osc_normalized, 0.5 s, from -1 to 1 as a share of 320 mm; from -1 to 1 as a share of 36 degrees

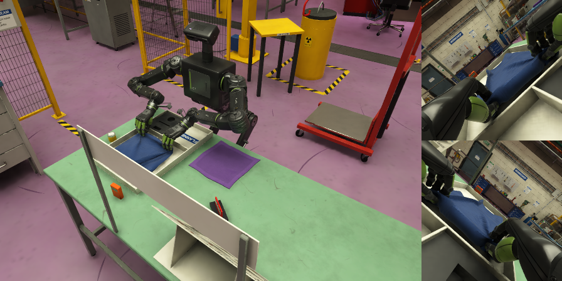R 461 -108 34, 40 8 -91, 90 18 40, 0, tips 20 45 122, 22 61 127, 4 57 127, -13 50 122, -28 51 109. L 460 76 30, 38 -9 -92, -90 21 -39, 0, tips 21 -45 121, 18 -63 127, 5 -57 126, -12 -51 122, -27 -52 109. Base. Camera 1264 1060 1055, -60 -51 -62, -64 77 -2

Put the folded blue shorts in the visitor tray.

[-0.004, 0.001, 0.000, -0.012, 0.052, 0.013, 1.00, -0.010, -0.098, 0.045, 0.003, 0.073, 0.023, -0.001, 0.054, 0.014, -0.004, 0.053, 0.005, -0.005, 0.050, 0.006, -0.005, 0.001, 0.000, 0.006, 0.049, -0.002, 1.00, -0.010, 0.094, 0.045, 0.003, -0.071, 0.024, -0.003, -0.053, 0.013, -0.003, -0.053, 0.004, -0.006, -0.044, 0.006, 0.000, 0.000, 0.000]
